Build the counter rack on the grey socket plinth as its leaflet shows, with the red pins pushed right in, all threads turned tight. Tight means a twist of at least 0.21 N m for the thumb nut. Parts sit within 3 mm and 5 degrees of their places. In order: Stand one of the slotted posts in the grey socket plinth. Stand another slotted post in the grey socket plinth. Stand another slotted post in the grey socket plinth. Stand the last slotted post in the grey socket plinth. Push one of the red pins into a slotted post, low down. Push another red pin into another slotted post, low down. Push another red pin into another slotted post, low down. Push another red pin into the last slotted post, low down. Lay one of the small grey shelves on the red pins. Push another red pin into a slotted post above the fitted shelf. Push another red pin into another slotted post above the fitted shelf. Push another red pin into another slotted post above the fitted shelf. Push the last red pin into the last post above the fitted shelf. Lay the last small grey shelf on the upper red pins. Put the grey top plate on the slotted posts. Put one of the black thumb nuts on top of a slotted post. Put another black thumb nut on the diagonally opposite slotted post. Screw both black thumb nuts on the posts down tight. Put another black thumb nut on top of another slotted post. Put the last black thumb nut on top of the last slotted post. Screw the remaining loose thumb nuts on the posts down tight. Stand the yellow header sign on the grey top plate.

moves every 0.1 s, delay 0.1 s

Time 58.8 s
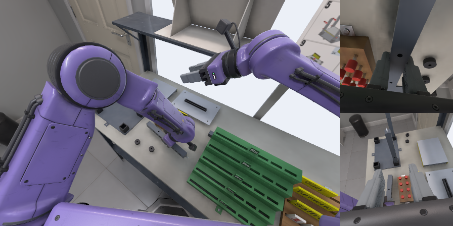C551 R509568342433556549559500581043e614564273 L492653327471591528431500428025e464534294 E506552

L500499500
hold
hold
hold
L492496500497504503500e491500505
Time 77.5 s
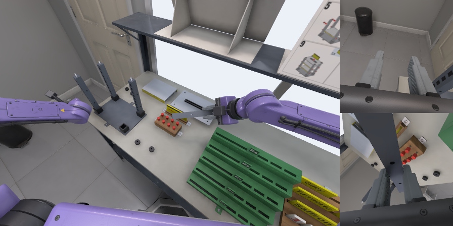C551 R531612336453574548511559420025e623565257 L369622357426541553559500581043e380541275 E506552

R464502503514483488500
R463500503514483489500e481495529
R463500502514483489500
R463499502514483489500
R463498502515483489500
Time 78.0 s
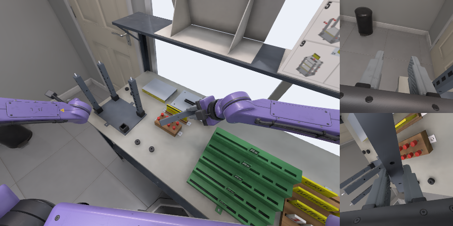C551 R515613338454573551540568439025e615561270 L369622357426541553559500581043e380540275 E506552

R462498502515482489500
R462497502515482490500e474496525
R462497502515482490500e473497524
R462497502515482490500e472498523
R462498502515483490500e471497522
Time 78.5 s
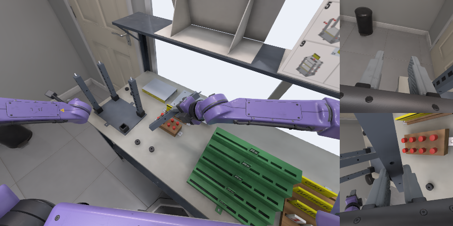C551 R500612339452569554563570467025e605559281 L369622357426541553559500581043e380540275 E506552

R462498502514482490500e472497520
R462498503514483490500
R462498503515482490500
R463498503515483490500
R463499504515482490500
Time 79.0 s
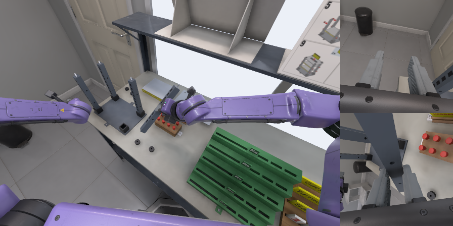C551 R484612340448566555578563498025e593557289 L369622357426541553559500581043e380540275 E506552

R463499504515483490500e469499514
R463500504515483490500
R463500504515483490500
R463500504515482490500
R463500505515482491500
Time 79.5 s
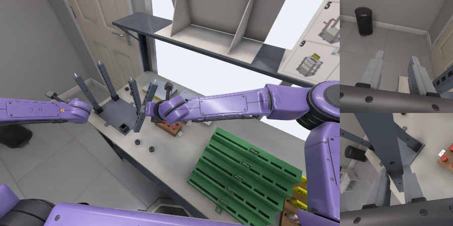C551 R468612342444563555583547530025e579556295 L369622357426541553559500581043e380540275 E506552

R463500505516482491500e468499507
R463500505515483491500e468500506
R464500504515483490500e467499504
R464500504515482490500e466499503
R463500504515482490500
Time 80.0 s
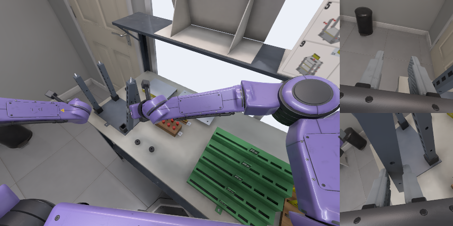C551 R452613344439559553577526559025e565554298 L369622357426541553559500581043e380540275 E506552

R463499504514482491500
R465499504513483491500
R472503504511486493500
R479507503509489495500
R489507502505494497500
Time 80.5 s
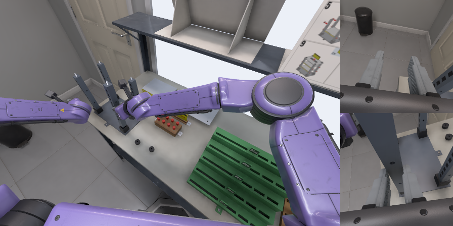C551 R438614345435559548562504578025e551552297 L370622357426541553559500581043e380540275 E506552

hold
hold
hold
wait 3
R501499501
hold
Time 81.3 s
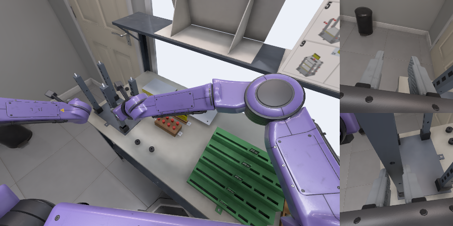C551 R436615346434558548559501581025e547553297 L369622357426541553559500581043e380540275 E506552

hold
hold
R500505499501500500500
R500512498
R500515497
R500514498
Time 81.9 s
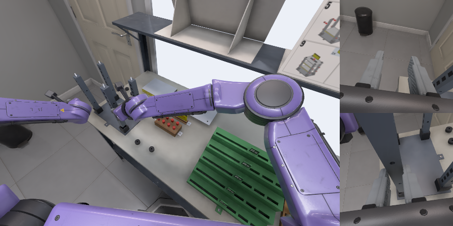C551 R436617346435558548559500581025e547554298 L369622357426541553559500581043e380540275 E506552

R500508499e501510503
hold
hold
hold
hold
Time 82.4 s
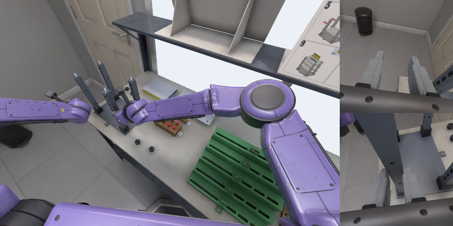C551 R436620345434558548559500581025e547557299 L369622357426541553559500581043e380540275 E506552

hold
R501499499501500501500
R501501500
R501508500
R500515500
R500521500
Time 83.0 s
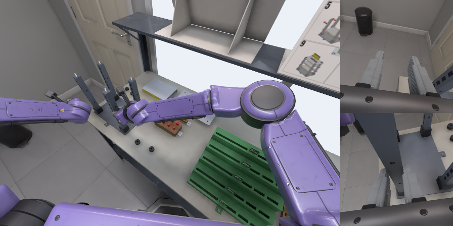C551 R436621346434558548559500581025e548558299 L369622357426541553559500581043e380540275 E506552

R500521500
R500515500
hold
R501503499
hold
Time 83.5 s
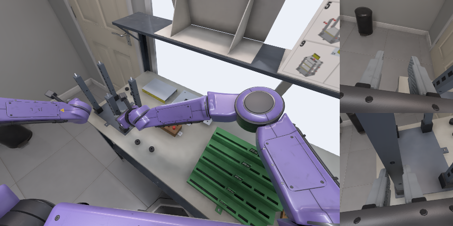C551 R436628346434557549559500581025e547564300 L369622357426541553559500581043e380540275 E506552

hold
R500503500499500499518
hold
hold
hold
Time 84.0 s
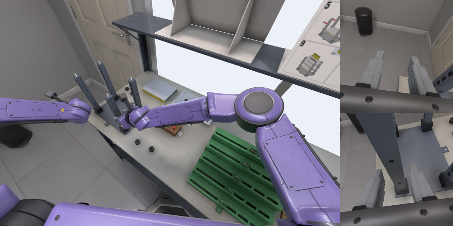C551 R436628346434557548559500581043e547564300 L369622357426541553559500581043e380540275 E506552

R502498498 L502499499500500499482
R510491492 L510499495501497495500
R521482486e526487500 L521500489502494490500
R535474483e539479498 L533500483503491484500
R546472484e547475495 L542499479503490481500
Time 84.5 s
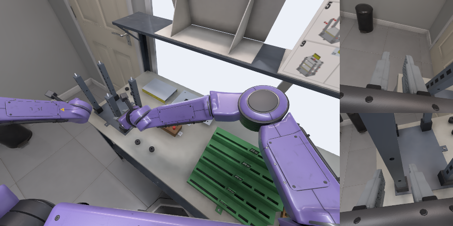C551 R439626344434558548559500581043e551562300 L372622355427544552557497582025e380540275 E506552

R555475491499500499500e552474491 L546500477503489479500
R560480498 L548501476503488479500
R563485504499501498500 L549502476503487478500e504494499
R564487506 L550503477503487478500e505493500
R565488506 L550503478503487478500e504494501
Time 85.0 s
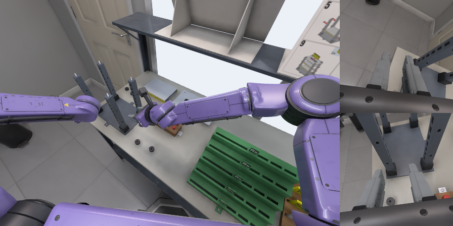C551 R460616340435558548559500580043e571552296 L390622346434562544540479589025e381537273 E506552

R565488506500501499500 L550503478503487478500e505494502
R565489507 L549504480502487478500e505495502
R565489507 L548505481502487478500e505496503
R564490507499499500500 L546506484503487478500e504498503
R563490507 L545506486503487478500e503499504
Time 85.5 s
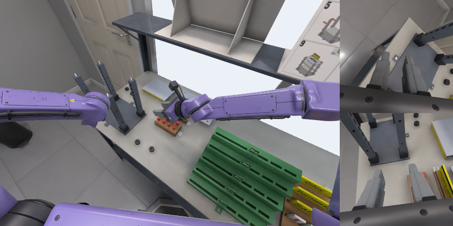C551 R486612343436559550561499580043e591544285 L410623338449578536514467593025e383535274 E506552

R562490508499498501500 L544507489503487478500e502501505
R560490510 L543508492503487478500e502503507
R553490509501499501500 L542508496503487478500e502505508
R542492508 L541509499503487478500e502506509
R526496504 L542508504503487478500e503507511
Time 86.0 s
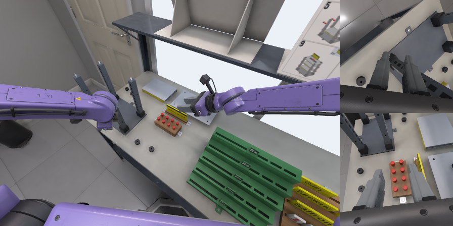C551 R511608346434558548559500581043e591525269 L428626333468589532486463592025e384535276 E506552

L542508507503487479500e504508513
R505500501 L542508512503487478500
R501500501 L541508515503487478500
L541508520503487478500
L542507523503487478500
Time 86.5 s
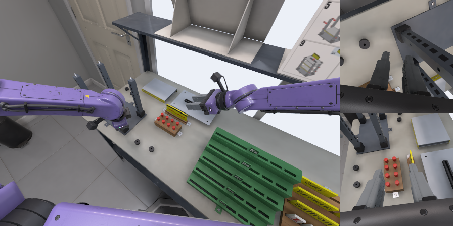C551 R518607347434558548559500581043e590522266 L445629336490594531459467585025e387537282 E506552

L543507526503487478500
L543507528503486478500e511513521
L543507529503486478500
L542507528503486478500
L541506527503487478500
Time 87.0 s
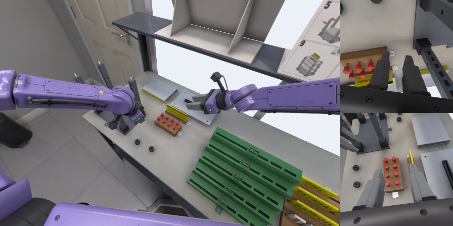C551 R518607347434558548559500581043e589522266 L462632346511593535435480574025e392541290 E506552

L540506524503487479500
L534504520503489482500
L527503515503491486500e507512512
L516502509502495491500e503509507
L508501505
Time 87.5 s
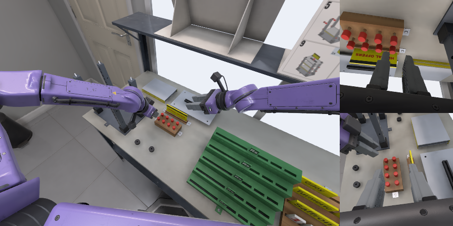C551 R518607347434558548559500581043e589522266 L477635355529587541421497561025e398545297 E506552

hold
hold
hold
L502511501
L503521503501500500500
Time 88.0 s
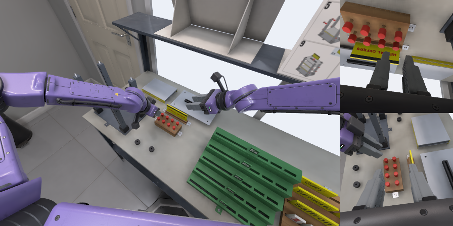C551 R518607347434558548559500581043e590522266 L479635356531585542419500559025e398546298 E506552

L504532505
L505535507
L505531507
L504525505
L503514503
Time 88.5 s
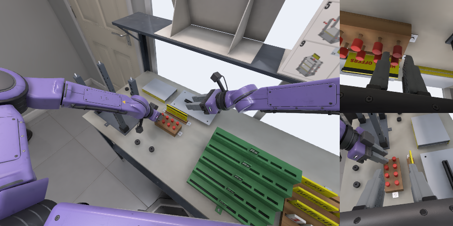C551 R518607347434558548559500581043e590522266 L481647358531585543419500559025e402552303 E506552

hold
hold
L500500500500500500475
hold
hold
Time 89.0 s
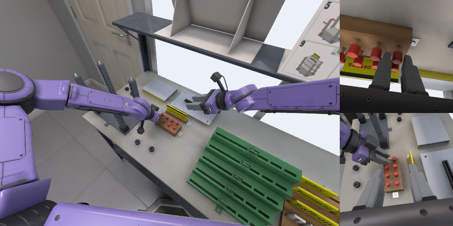C551 R518607347434558548559500581043e590522266 L482650359531585543419500559014e404554304 E506552

hold
L500498500
L500487500e495496496
L500475500e493488492
L500467499
L500468499
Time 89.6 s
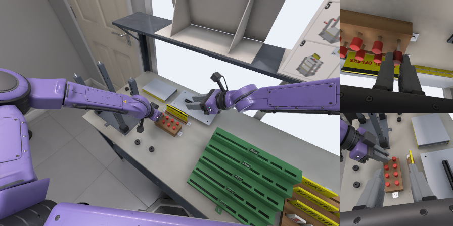C551 R518607347434558548559500581043e590522266 L482645359531585543419500559014e403553303 E506552

L500478499
hold
hold
hold
hold
hold
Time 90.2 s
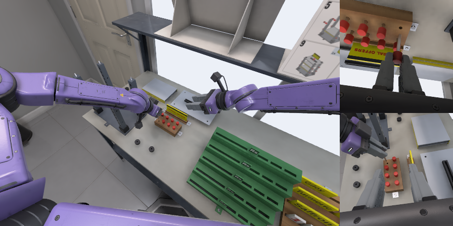C551 R518607347434558548559500581043e590522266 L482638359531585543419500559014e402548301 E506552

L498500501502501504500
L497500501504502510500
L495500502507504516500
L495501502508505519500
L494501502509506521500
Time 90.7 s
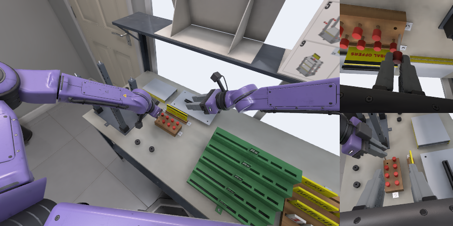C551 R518607347434558548559500581043e590522266 L481638359523586546422488561014e405546301 E506552

L494502502509506521500
L493502502509506521500e528491505
L493503502509505521500e529493506
L493503502508505521500e530494505
L494503502508506522500e533494505
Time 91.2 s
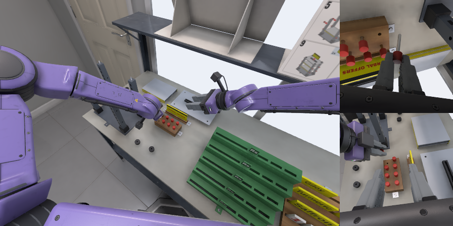C551 R518607347434558548559500581043e589522266 L478639360502583556435458564014e416541303 E506552

L494503502508506522500e534495504
L494503502509506522500e534497504
L494503502509506522500
L494503501508506521500
L495502501508506521500
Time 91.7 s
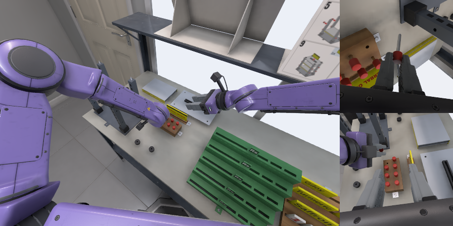C551 R518607347434558548559500581043e590522266 L475641361483573566458434562014e429540305 E506552

L495502501508505521500
L495501502508505522500
L495501502508505522500e534508500
L494501502508505522500e532510500
L495502502508505522500
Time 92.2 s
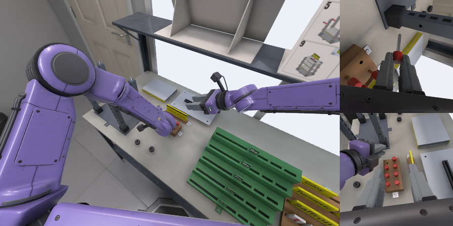C551 R518607347434558548559500581043e589522266 L473641362469557576485418556014e444541305 E506552

L495502502508505522500
L496501502508505522500
L496501501508505521500e523518501
L496500501508505520500e513521505
L493500503507504516500e505519506
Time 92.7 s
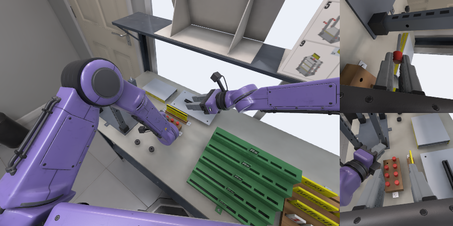C551 R518607347434558548559500581043e589522266 L471642363460537584515413546014e456546305 E506552

L491500506505503512500
L492500506503502507500
hold
hold
hold
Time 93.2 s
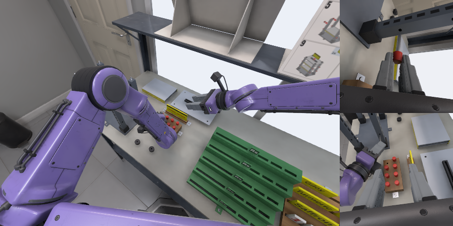C551 R518606347434558548559500581043e589522266 L469642364458526587529413540014e458551306 E506552

hold
L495501502
L490501505500499499500
L486501508
L484500511
L482499513
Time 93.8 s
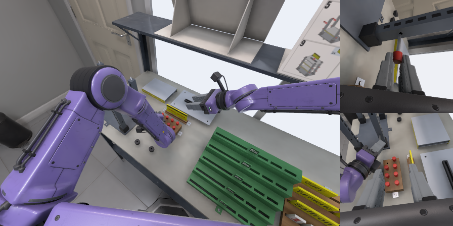C551 R518606347434558548559500581043e589522266 L466642366458527587528413540014e457551307 E506552

L479500514499500500500
L479500514e484499504
L481500513e485500504
L486500509
hold
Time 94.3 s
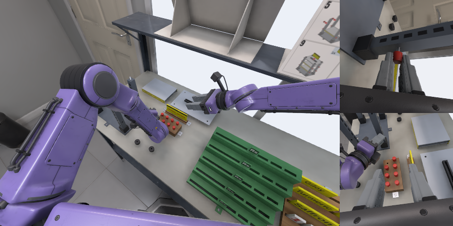C551 R518606347434558548559500581043e589522266 L459642371458527587528413541014e451550308 E506552

hold
hold
hold
hold
L499501501
L500501500500499500511
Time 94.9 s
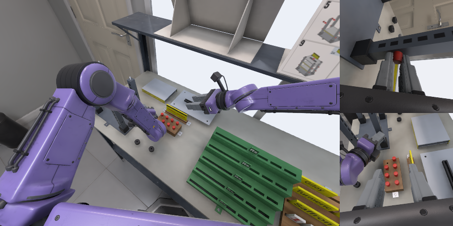C551 R518606347434558548559500581043e589522266 L457642372458527587528413541014e450550308 E506552

hold
L501500500
hold
L502499497
L508495485500500499500
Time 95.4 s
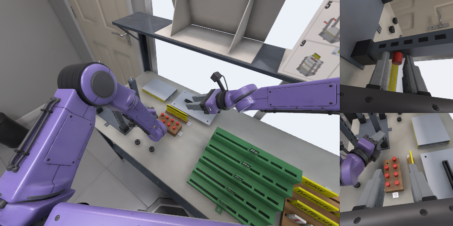C551 R518606347434558548559500581043e589522266 L457642372458527586528413541025e451550308 E506552

L514492473499500497500
L517492472497498491500e499482493
L516494479495497485500e487483496
L513497488493495480500
L511499492492495478500
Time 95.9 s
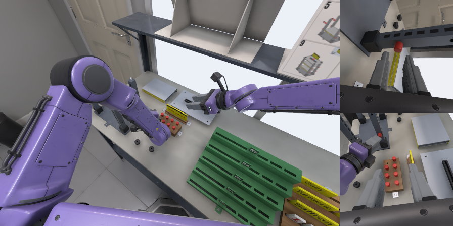C551 R518606347434558548559500581043e589522266 L462640364459535584518412545025e451546307 E506552

L511499494491494478500
L512499493491495478500
L513498493492495478500e468491498
L512498492492495477500
L512498493492494477500
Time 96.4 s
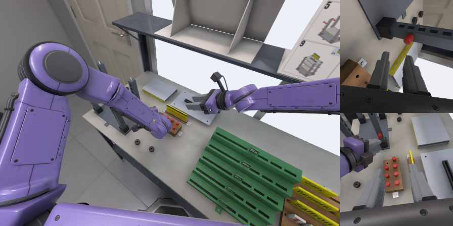C551 R518607347434558548559500581043e589522266 L467640361468556576487418555025e440540306 E506552

L512498493492494477500
L513498493492494478500
L514498493492494478500
L514497493491494478500e468502497
L514497493491494477500
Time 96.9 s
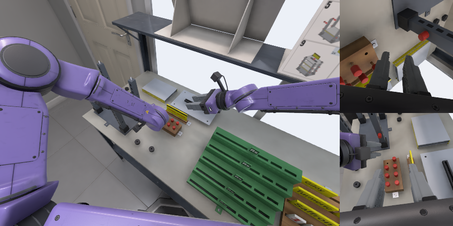C551 R518606347434558548559500581043e589522266 L473639357482573566458434561025e428538304 E506552

L513497493491494477500
L513497493492494478500
L513497493492494478500
L514496492491494478500
L514496492491494478500
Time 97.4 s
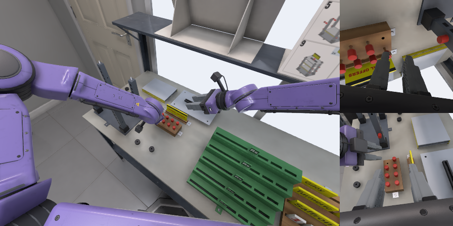C551 R518606347434558548559500581043e589522266 L478637355502583556435459563025e416540303 E506552

L514495493491495478500e472513496
L514496493491495478500
L513496494492495479500
L512496494493495482500
L509496496494496486500
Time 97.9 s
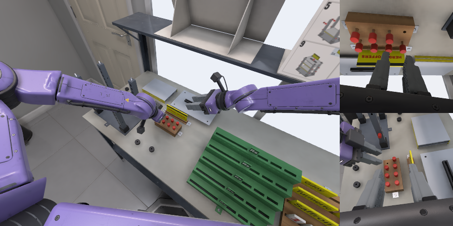C551 R518607347434558548559500581043e590522266 L484636352524585546421489561025e405545301 E506552

L506497497496498491500
hold
hold
hold
L502511502
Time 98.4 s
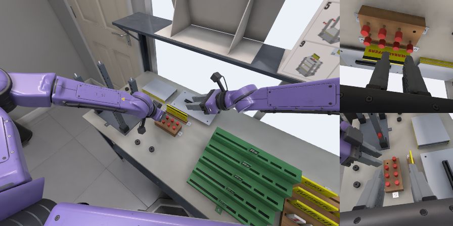C551 R518607347434558548559500581043e590522266 L486635351531585543419500559025e401547300 E506552

L504522504
L505533506
L506536507e510523514
L505532507
L504525505
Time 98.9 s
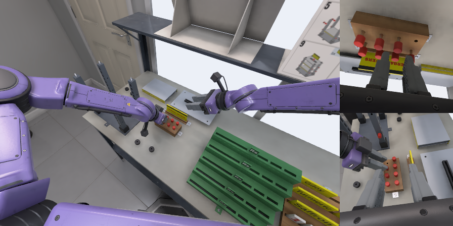C551 R518607347434558548559500581043e590522266 L488645353531585543419500559025e404551304 E506552

L502514503
hold
hold
L500500499500501500475
hold
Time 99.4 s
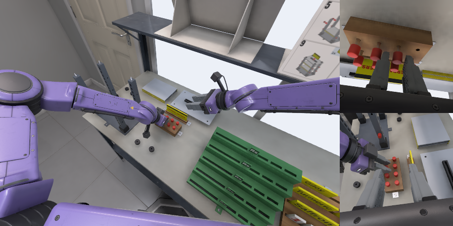C551 R518606347434558548559500581043e589522266 L488650354531585543419500559023e406556306 E506552

hold
L500500500
L500498500
L500487500
L500475500
L500467500
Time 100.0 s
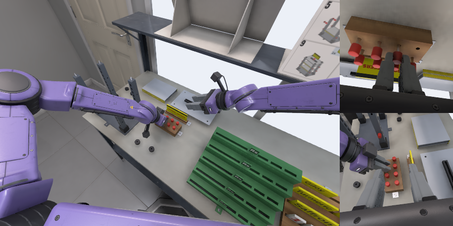C551 R518607347434558548559500581043e589522266 L488648354532585543420500560014e406555306 E506552

L500468500
L500478499
hold
hold
L500499501
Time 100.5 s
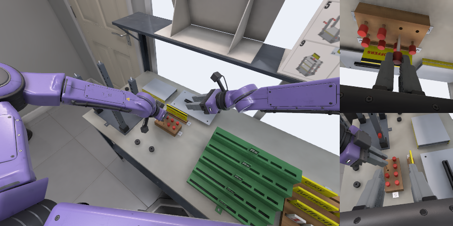C551 R518606347434558548559500581043e589522266 L488638354532585543420500560014e405548303 E506552

hold
hold
hold
L496500498501502505500
L492499495501504510500
L487499492502507516500e508488498
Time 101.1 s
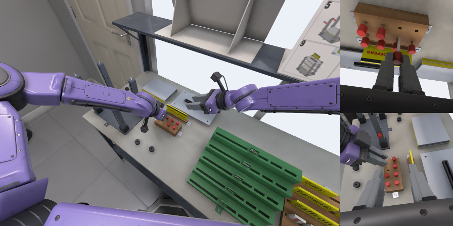C551 R518606347434558548559500581043e589522266 L488638354530585543420498560014e405548303 E506552

L484499491503509519500
L483501490503510521500
L482501491503510522500
L482503491503510522500
L482503491503511522500
